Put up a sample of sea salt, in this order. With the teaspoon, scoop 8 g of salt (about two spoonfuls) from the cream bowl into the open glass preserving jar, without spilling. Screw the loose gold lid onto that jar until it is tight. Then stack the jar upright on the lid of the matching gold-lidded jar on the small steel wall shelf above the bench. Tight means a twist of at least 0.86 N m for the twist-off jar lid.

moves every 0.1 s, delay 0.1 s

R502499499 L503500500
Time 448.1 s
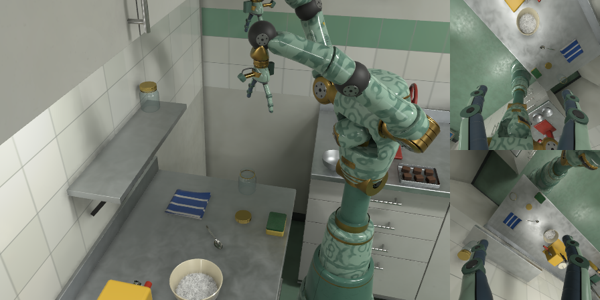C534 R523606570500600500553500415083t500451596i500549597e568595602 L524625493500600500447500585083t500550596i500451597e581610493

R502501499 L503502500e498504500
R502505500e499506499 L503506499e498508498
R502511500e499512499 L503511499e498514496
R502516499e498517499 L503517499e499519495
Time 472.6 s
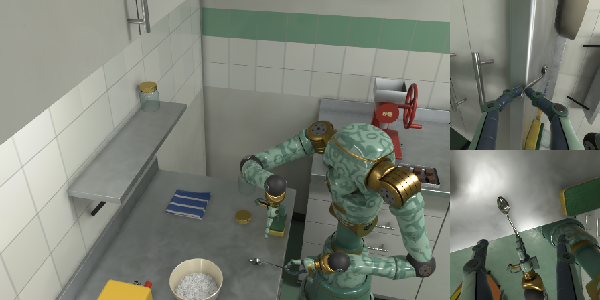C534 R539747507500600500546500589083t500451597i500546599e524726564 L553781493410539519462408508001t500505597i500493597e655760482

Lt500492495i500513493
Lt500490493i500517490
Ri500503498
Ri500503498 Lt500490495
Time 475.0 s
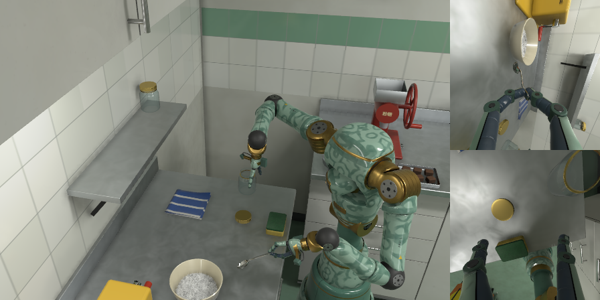C534 R527743569500600499546501589083t500451597i500546599e550696628 L535740472411545511456411505000t500505596i500496595e624758467

R495502538 L472483485499498490500
R495502538i500503498 L470492494498499486500
R495502536i500503498 L469497500497499483500
R496502534i500503498e519495504 L468499503498500482500
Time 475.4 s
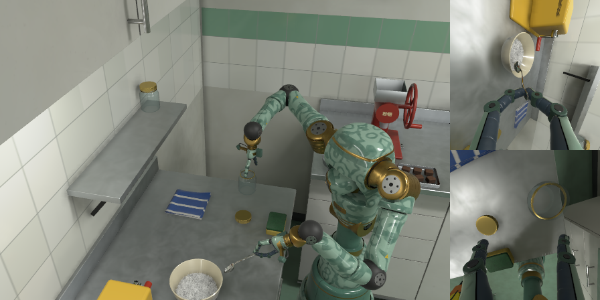C534 R524744586500600500546500589083t500451597i500546599e564688634 L523733465419558507443418506000t500504596i500496596e606749461

R497501527i500503498 L468500504498500482500
R499500518i500503498 L470500504498500483500
R500500509i500504498 L477500503498500486500
L485500502499500491500
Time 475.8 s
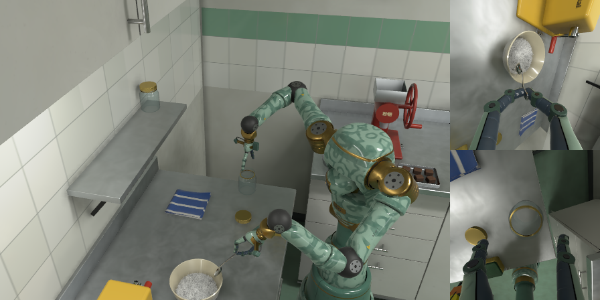C534 R522745598500600499546501589083t500451597i500546599e571686636 L509734466437577505423436507000t500504596i500496596e588736462

L493500500499500495500
hold
hold
hold
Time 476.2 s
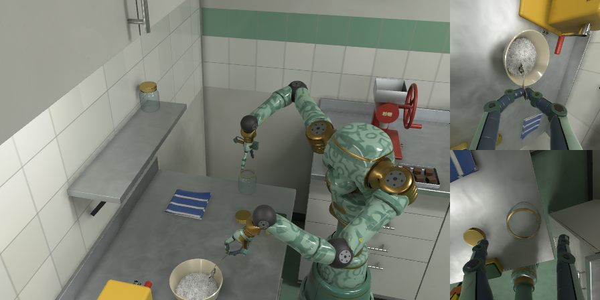C534 R522745598500600500546500589083t500451597i500546599e571686636 L504734467445583504417444508000t500504596i500496596e583731463

hold
Ri500503498
R502499499i500503498 L502499500
R502499498i500503498
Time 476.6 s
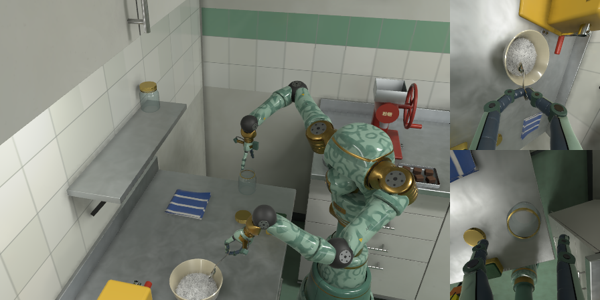C534 R522745598500600500546500589083t500451597i500546599e571686636 L504734467444583504417444508000t500504596i500496596e583731463

Ri500503498
Ri500504498
R501499500 Lt500488493i500512495
R501500500
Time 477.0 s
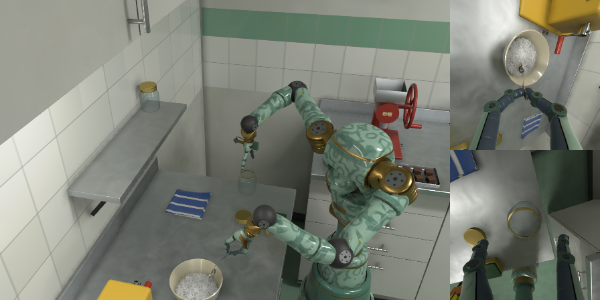C534 R522745598500600500546500589083t500451597i500546599e571686636 L504734467444583504417444508000t500504596i500496596e583731463

R502504500 L501503499
R502509500501500499500 L500508498501500499500
R502515500 L499514497i500514493
R501518500 L497518496500500498500
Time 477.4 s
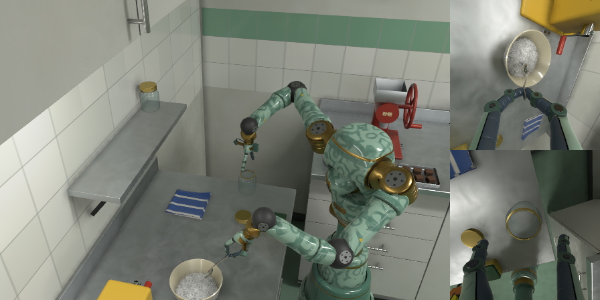C534 R522748598501600500546499589083t500451597i500546599e570686635 L504737466445583505417445508000t500504596i500495596e583731463

R501518500i500503498 L497519496500499498500
R501516500i500503498 L497517497
R502512500i500503498 L499513497500500499500
R502508500i500503498 L500508498
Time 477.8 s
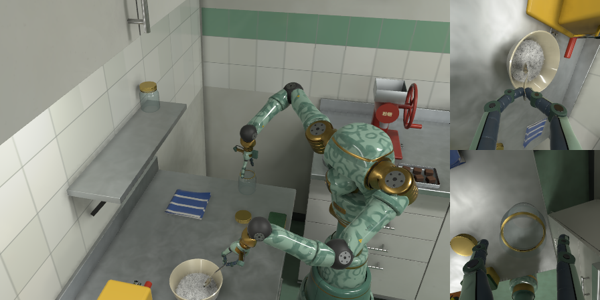C534 R522756598501600501546499589083t500451597i500546599e567687635 L502745465447585505416447507000t500504596i500495596e583733464

Ri500504498 L501504499
L501501500500500500500
hold
hold
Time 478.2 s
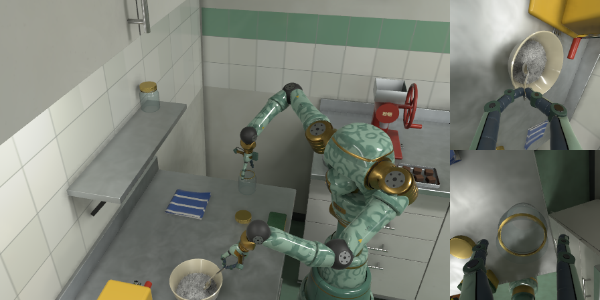C534 R522757598501600501546499589083t500451597i500546599e566688635 L502747465448585505415448507000t500504596i500495596e583733465

hold
hold
Ri500503498
Ri500503498
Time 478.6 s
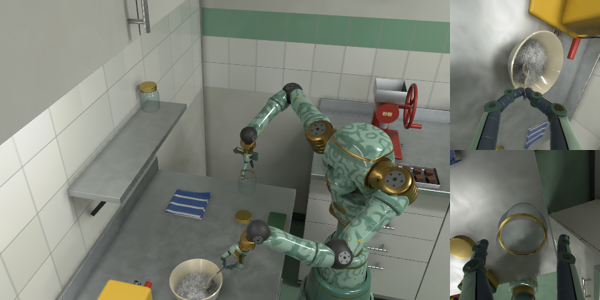C534 R522757598501600500546499589083t500451597i500546599e566688635 L502747465448585505415448507000t500504596i500495596e583733465

Ri500503498
Ri500503498
Ri500504498
hold
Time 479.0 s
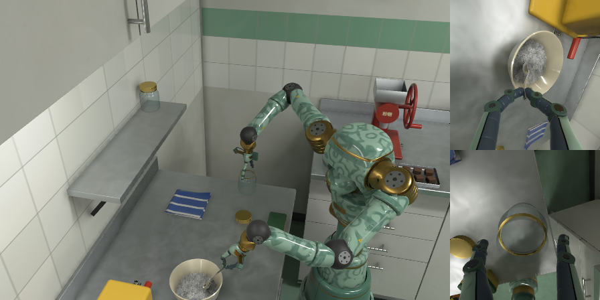C534 R522757598501600500546499589083t500451597i500546599e566688635 L502747465448585505415448507000t500504596i500495596e583733465

hold
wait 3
Rt500505500i500498498 L502502499
L502506499
L502510500
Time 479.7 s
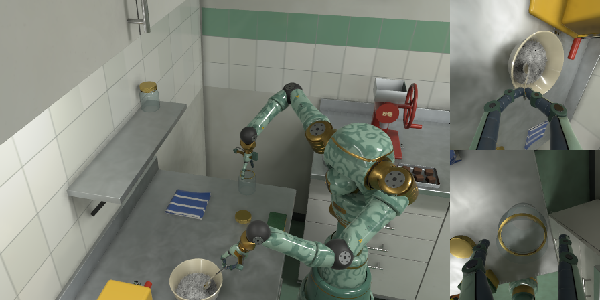C534 R522757598501600500546499589080t500453597i500545599e566688635 L502748464448585505415447507000t500504596i500495596e583733465

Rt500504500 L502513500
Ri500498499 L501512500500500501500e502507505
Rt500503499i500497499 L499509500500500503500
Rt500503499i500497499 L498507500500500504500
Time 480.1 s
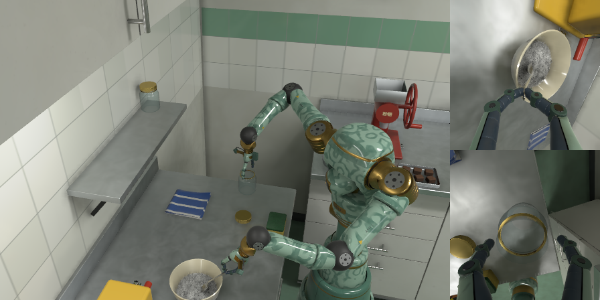C534 R522757598501600500546499589073t500458597i500542597e566688635 L502753464447585505416447507000t500504596i500495596e585736465

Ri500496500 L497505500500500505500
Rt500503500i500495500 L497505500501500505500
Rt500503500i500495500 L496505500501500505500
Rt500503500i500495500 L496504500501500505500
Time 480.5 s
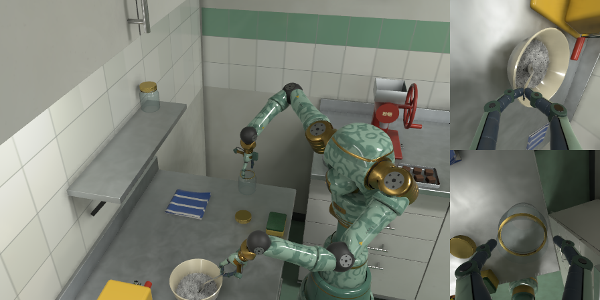C534 R522757598501600500546499589065t500462596i500537597e566688635 L500756465441581505420441507000t500504596i500495596e586738467

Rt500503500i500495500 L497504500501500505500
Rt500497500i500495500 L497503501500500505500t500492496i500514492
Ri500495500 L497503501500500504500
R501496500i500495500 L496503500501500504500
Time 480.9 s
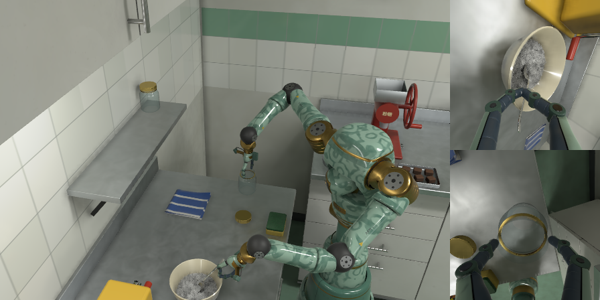C534 R522757598501600500546499589058t500462596i500532597e566688635 L497757465436576505424435507000t500501595i500496596e586740467

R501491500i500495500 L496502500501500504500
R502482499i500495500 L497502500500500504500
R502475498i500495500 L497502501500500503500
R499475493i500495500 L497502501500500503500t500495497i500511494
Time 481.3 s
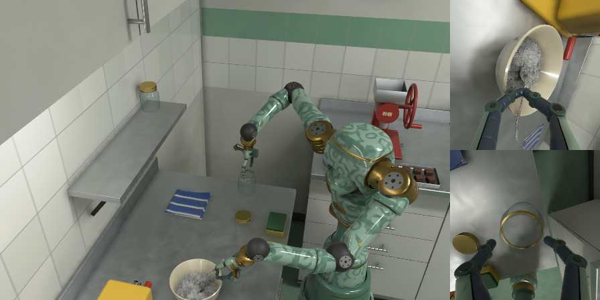C534 R522752598501600501546499589055t500460596i500526597e567687635 L495759465432573506428431506000t500502595i500496596e586740468

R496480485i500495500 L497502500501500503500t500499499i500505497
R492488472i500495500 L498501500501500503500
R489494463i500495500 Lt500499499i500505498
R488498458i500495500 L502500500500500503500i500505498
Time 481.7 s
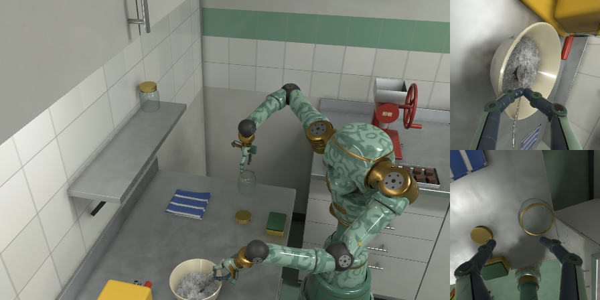C534 R519745589501600500546499589050t500460596i500521597e564688634 L493760465429570507430429506000t500503595i500495596e586741469

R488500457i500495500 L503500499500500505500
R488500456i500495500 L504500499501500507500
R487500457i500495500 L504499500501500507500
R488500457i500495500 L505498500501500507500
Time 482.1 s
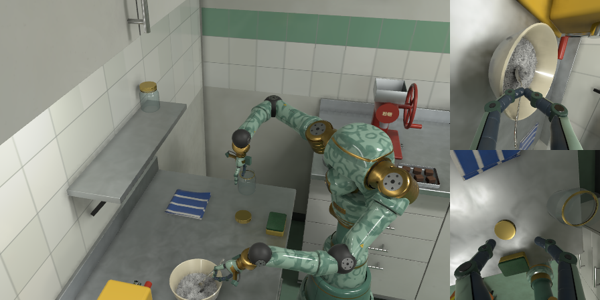C534 R513745571501600501546499589045t500460596i500515597e547697627 L494760465424564507436423505000t500503595i500495596e588743469

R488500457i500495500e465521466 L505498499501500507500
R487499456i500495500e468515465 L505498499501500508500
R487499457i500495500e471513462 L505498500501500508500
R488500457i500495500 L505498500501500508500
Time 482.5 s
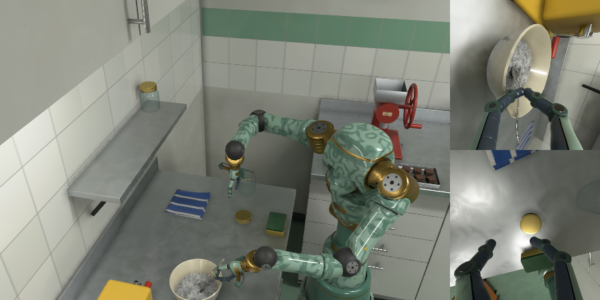C534 R508746552501600501546499589039t500460596i500510597e533706612 L495759465417556507445417505000t500503595i500495596e592746469

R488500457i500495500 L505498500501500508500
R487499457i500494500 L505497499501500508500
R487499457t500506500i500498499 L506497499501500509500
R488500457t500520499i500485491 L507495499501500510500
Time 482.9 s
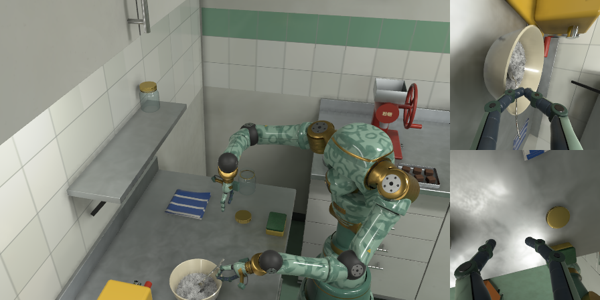C534 R502746533501600501546499589033t500460596i500504597e523711595 L497758465411545508455411504000t500503595i500495596e596749470

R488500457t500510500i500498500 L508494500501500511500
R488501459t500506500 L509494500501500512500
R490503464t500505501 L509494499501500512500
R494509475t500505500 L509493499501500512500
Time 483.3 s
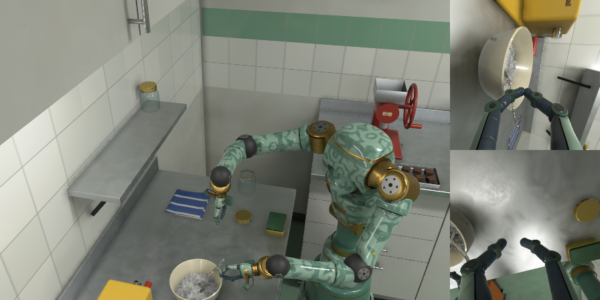C534 R497747515501600501546499589016t500473596i500500596e519712576 L499756465405530508470405503000t500503595i500495596e602753470

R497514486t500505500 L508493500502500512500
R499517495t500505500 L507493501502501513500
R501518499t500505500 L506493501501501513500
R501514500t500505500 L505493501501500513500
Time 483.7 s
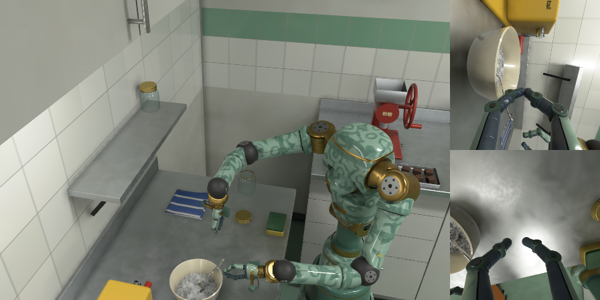C534 R495753510501600501546499589011t500480597i500501597e520714568 L502753464401512509488401501000t500503595i500495596e607755468

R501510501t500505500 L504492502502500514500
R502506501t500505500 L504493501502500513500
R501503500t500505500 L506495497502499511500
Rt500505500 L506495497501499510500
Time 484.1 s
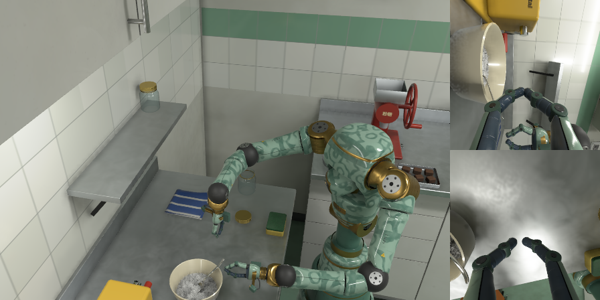C534 R495757510501600501546499589004t500486597i500501597e520716568 L503751464401493509507400499000t500503595i500495596e609748457

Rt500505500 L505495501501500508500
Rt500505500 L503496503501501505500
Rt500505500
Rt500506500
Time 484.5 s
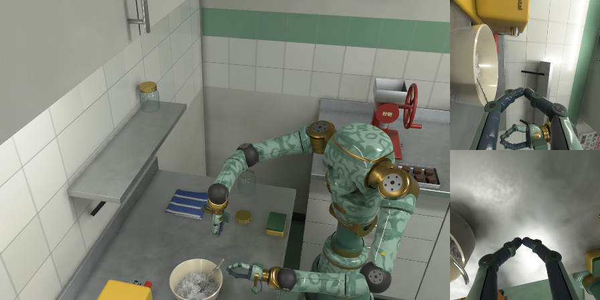C534 R495758510501600501546499589000t500492597i500502597e520716568 L505749464402483509517402498000t500503595i500495596e608743453

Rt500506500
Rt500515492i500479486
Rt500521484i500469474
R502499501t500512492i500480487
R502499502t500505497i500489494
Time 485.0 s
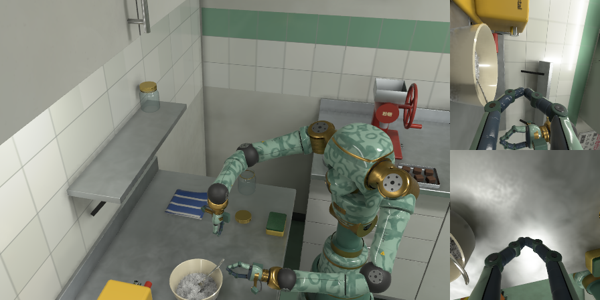C534 R495757510501600501546499589000t500497596i500502597e520716568 L505749464402483509517402498000t500503595i500495596e608743453

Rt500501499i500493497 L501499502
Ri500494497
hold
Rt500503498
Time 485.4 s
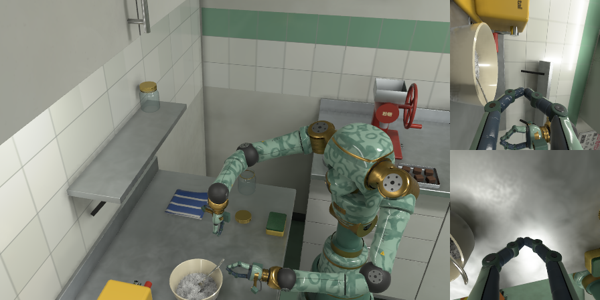C534 R495757510501600501546499589000t500495596i500502597e520716568 L504749464402483509517402498000t500503595i500495596e608743453

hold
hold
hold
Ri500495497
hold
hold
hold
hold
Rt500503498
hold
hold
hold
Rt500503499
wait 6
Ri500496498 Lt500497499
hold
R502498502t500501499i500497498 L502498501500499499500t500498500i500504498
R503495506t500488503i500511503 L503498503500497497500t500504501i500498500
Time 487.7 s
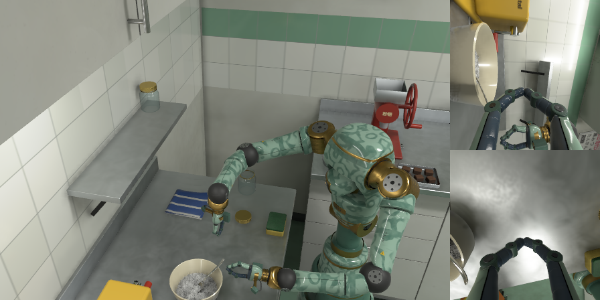C534 R495757510501600501546499589000t500494595i500502596e520716568 L504749464402483509517402498000t500503595i500495596e608743453

R504491511t500468503i500534504 L504498505500496495500t500513501i500489500e506515512
R504489514t500461501i500545501 L505498506500495494500t500517501i500485501e506513511
R504489514t500469498 L505495508500496495500t500514500i500486500e502503502
R505490514t500485497 L505495508500497495500t500507500i500492500e498488489
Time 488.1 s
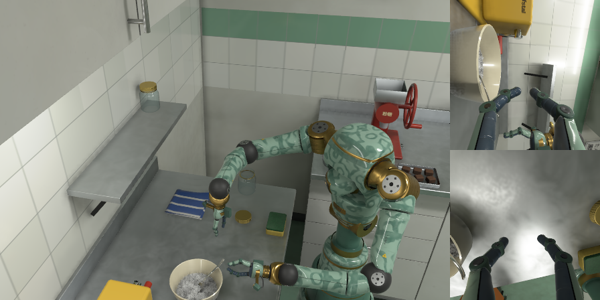C534 R496755514501600501546499589050t500467599i500528601e520715572 L505749466401489503511401498015t500514596i500488597e611748457

R505490514i500507497 L505498506500496494500
R505489515 L505499505500494493500
R508485525i500500499 L507498509501491489500
R512482537 L510497514501488484500
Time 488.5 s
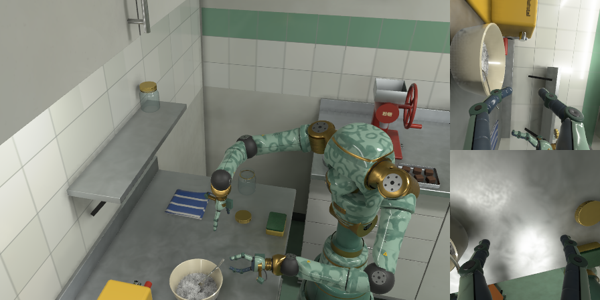C534 R498750520501600501546499589083t500452597i500547598e520714579 L507748468400498497502400498030t500521596i500480597e610742451

R515486545t500501500i500499500 L511498516501487481500
R517492548 L509499516502487481500
R518497549 L503501515504486482500
R518499550 L498504514505486483500
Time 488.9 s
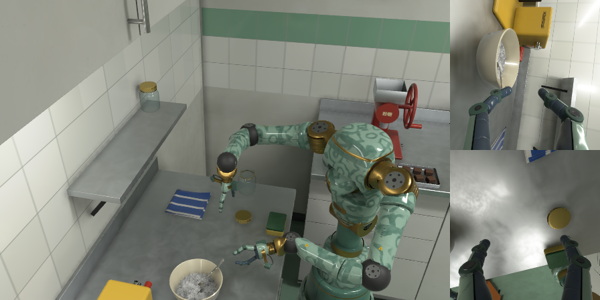C534 R503745538501600501546499589083t500453597i500546597e524710597 L510748474405523479478403494030t500521596i500480597e604735448

R518500550500500500500 L493505513505486483500
R519499550 L490506513506485484500
R519499550 L488507512507485485500
R519499550 L489507511506487486500
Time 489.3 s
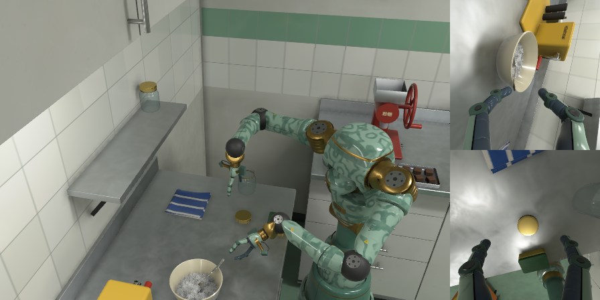C534 R509745560500600500546500589082t500453597i500546597e536704617 L508751480420548463457412479030t500521596i500480597e591734456

R519499549 L493505507504491490500
R519499549500499501500 L497503504503494493500
R518499548e546476519 L499500502
R517501545500500500500e541482513
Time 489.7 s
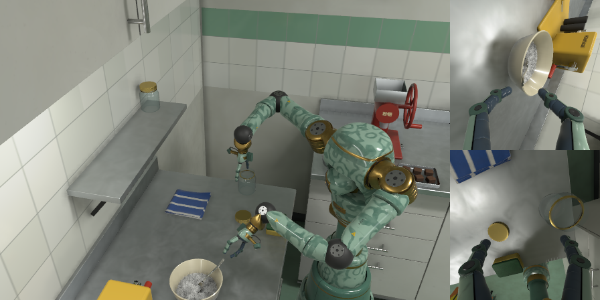C534 R516745582500600500546500589082t500453597i500546597e555692631 L504754483435562457448422466030t500521596i500480597e583733465

R513505535e530488508
R509509524
R505510512500500500500
R503508504
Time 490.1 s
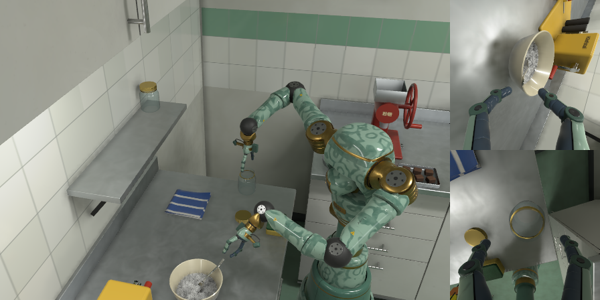C534 R521747597500600500546500589082t500453597i500546597e569686635 L504754484436563457447422465030t500521596i500480597e582733465

R502504501
hold
hold
hold
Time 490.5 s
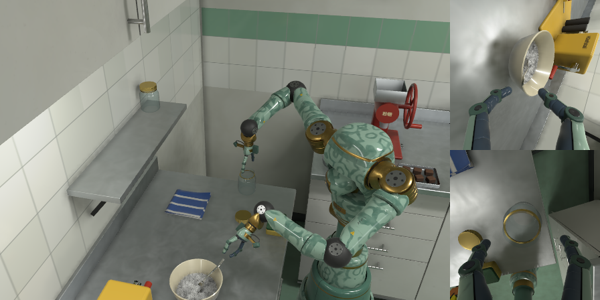C534 R522750599500600500546500589082t500453597i500546597e569686635 L504754484436563457447422465030t500521596i500480597e582733465

R501500499
L502500499
L502500498
hold
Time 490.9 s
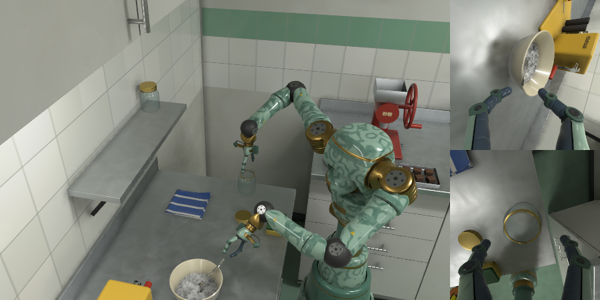C534 R522750598500600500546500589082t500453597i500546597e569686635 L504754484436563457447422465030t500521596i500480597e583733465

hold
hold
hold
hold
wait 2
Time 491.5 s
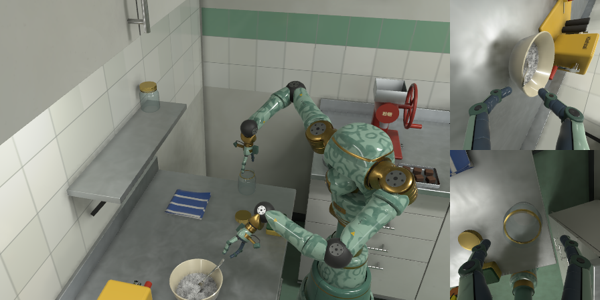C534 R522750598500600500546500589082t500453597i500546597e569686635 L504754483436563457447422465030t500521596i500480597e583733465

hold
R502501500 L500500499499501499500
R502504500 L498502499498502499500
R501508499 L496504499496503498500
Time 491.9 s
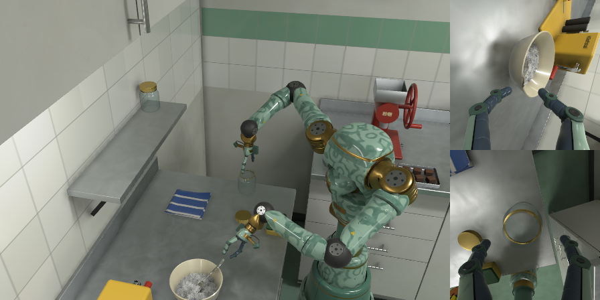C534 R522751598500600500546500589082t500453597i500546597e569686635 L503755483436563457446423467030t500521596i500480597e583732465

R501510499 L496505498495504497500
R501511500 L495506497497503498500
R502511500 L495506497499502499500
R502509499 L495505497
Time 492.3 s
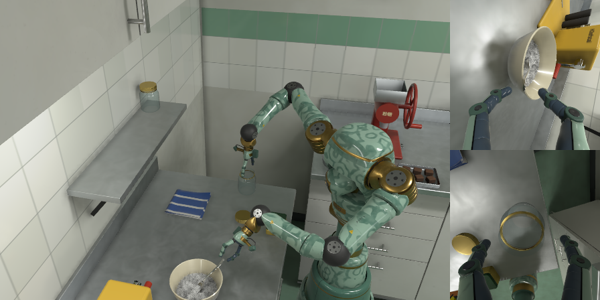C534 R522755598500600500546500589082t500453597i500546597e567687635 L501757482436563456442423473030t500521596i500480597e581732466

R501506499500501500500 L496505496
L497504496
R501500500 L498502497
R502499500 L499501498
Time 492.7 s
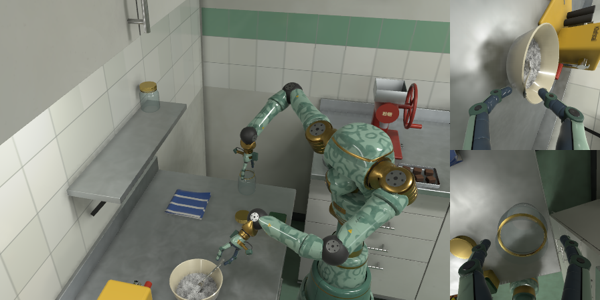C534 R522758598500600500547500589082t500453597i500546597e566687635 L499760481436563457442423473030t500521596i500480597e581732467

hold
hold
L502499500
hold
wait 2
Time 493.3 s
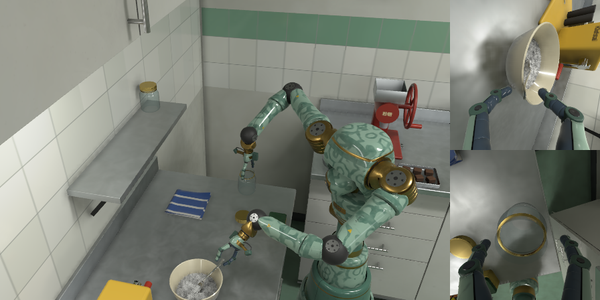C534 R522758598500600500546500589082t500453597i500546597e566687635 L498760481436563457442423473030t500521596i500480597e581732467

R501499499
hold
hold
hold
Rt500505500i500496500 Lt500495500i500505500
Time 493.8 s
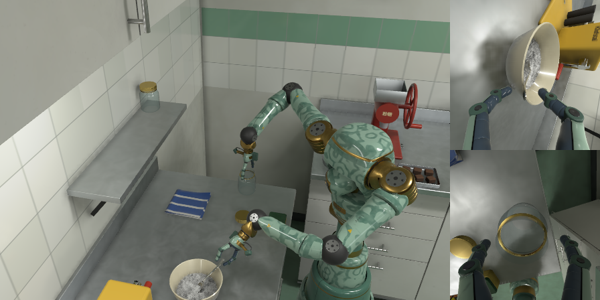C534 R522758598500600500546500589082t500453597i500546597e566687635 L498760481436563457442423473030t500521596i500480597e581732467

hold
Lt500495500i500505500
Rt500503500i500497500 Lt500495500i500505500
Ri500496500 Lt500495500i500505500
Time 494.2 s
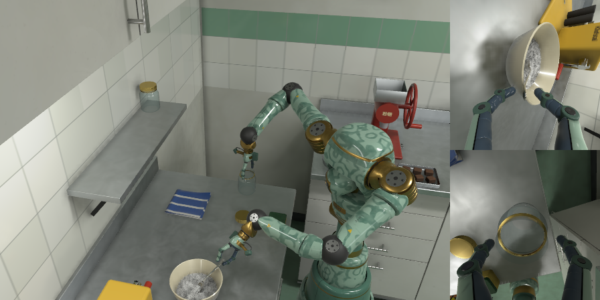C534 R522758598500600500546500589073t500458597i500542597e566687635 L498760481436563457442423473020t500516596i500485597e581732467

Rt500502500 Lt500495500i500505500
Rt500502500i500497500 Lt500495500i500505500
Rt500503500i500497500 Lt500495500i500505500
Ri500496500 Lt500495500i500505500
